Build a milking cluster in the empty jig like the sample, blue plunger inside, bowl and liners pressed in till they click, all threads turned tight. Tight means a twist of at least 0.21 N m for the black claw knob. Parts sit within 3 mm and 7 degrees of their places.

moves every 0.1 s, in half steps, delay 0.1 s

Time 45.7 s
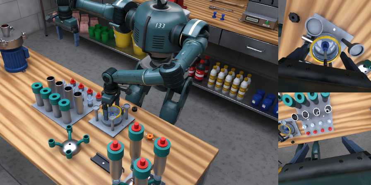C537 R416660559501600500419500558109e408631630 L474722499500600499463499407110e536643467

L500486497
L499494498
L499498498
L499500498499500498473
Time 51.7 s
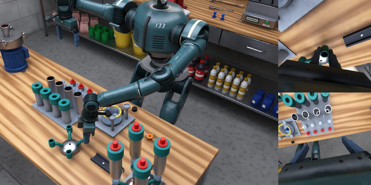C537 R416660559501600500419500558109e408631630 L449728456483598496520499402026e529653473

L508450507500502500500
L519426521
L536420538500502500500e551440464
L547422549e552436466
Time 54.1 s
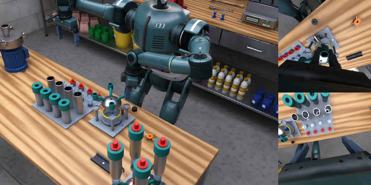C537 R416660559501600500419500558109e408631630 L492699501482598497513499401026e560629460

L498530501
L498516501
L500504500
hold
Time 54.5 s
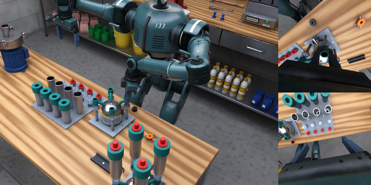C537 R416660559501600500419500558109e408631630 L492706501482598497513499401026e559633459

hold
L500508500
L500520500
L500526500
L500522500e496508501
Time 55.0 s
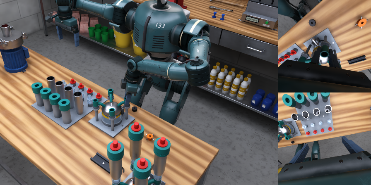C537 R416660559501600500419500558109e408631630 L492709501482598497513499401026e559634459

L500512500e500502500
Re500500500
L500500500
hold
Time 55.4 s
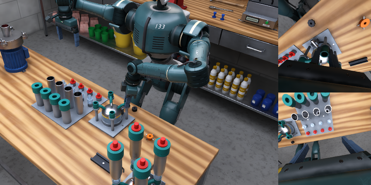C537 R416660559501600500419500558109e408631630 L492712501482598497513499401026e558635459

L500502500500500500510
hold
hold
hold
hold
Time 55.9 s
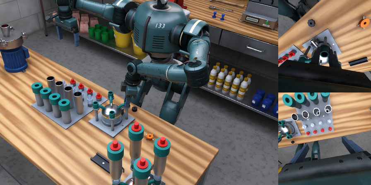C537 R416660559501600500419500558109e408631630 L492712501482598497513499401026e558635459

hold
hold
hold
L500496500
L500474500
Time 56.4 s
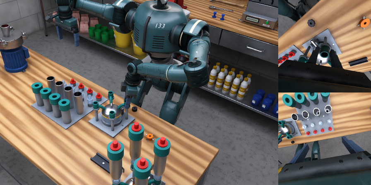C537 R416660559501600500419500558109e408631630 L492712501482598497513499401036e558635459

L502452499
L510440490500502497500
L522444480501504494503
L540478460502506493500
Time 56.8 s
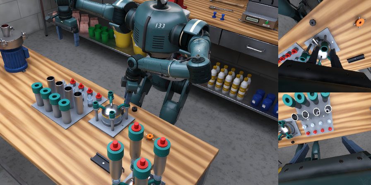C537 R416660559501600500419501558109e408631630 L493702500483599497512499401036e563629459

L555516443502506493506
L561542438501506492500
L559556440500506490503e563518498
L558564441500506490500
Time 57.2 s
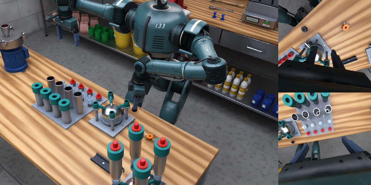C537 R416660559501600500419501558109e408631630 L505706488489599499508500400048e578632458

L556568442500506490500
L553570445500508490500
L548572451501508492500
L537564463499504493500
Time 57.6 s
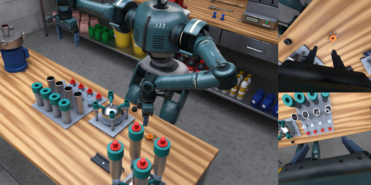C537 R416660559501600500419501558109e408631630 L517721476496600500502500400048e587639459

L524552476498504494500
L511528488
hold
L498500501
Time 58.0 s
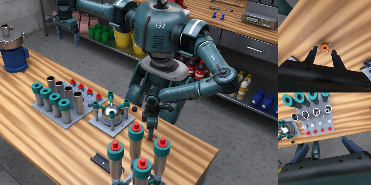C537 R416660559501600500419500558109e408631630 L522730471500600499500499400048e588642459

hold
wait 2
L500514500500498500500
L500528500
L501534502e489512499
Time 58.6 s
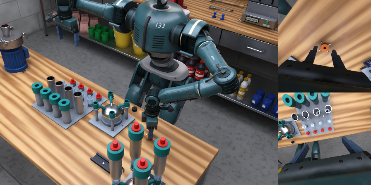C537 R416660559501600500419500558109e408631630 L521732472500600499500499400048e587643459

L502532499e489510499
L500520500
hold
hold
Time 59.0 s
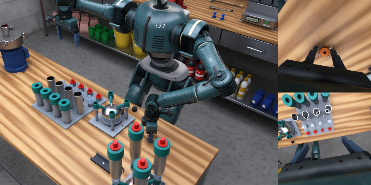C537 R416660559501600500419500558109e408631630 L522737472500600499501499400048e585645459

L500498500500500500460
L500500500502500499460
L500500500500500500460
L500500500500500500467
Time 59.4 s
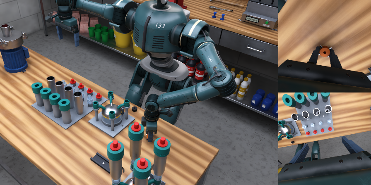C537 R416660559501600500419500558109e408631630 L522737472500600499501499400031e585645459

hold
hold
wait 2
L498476501500498500500
L495450504
